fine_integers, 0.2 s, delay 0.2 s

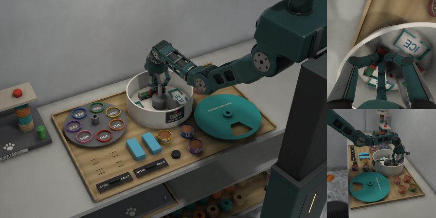R 653 -27 67, -2 -7 -100, -98 20 0, 17, tips 0 -17 153, 14 8 152, -14 8 153. Base. Camera -566 960 1333, 57 -48 -67, -64 -77 0
65305,-2678,6709,19505,-23897,614,1662,0,-1679,15284,1413,816,15240,-1448,836,15277,0,0,0

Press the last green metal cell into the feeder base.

65239,-2572,5266,19481,-23916,626,1673,0,-1675,15288,1448,778,15237,-1429,883,15277,3,0,-3
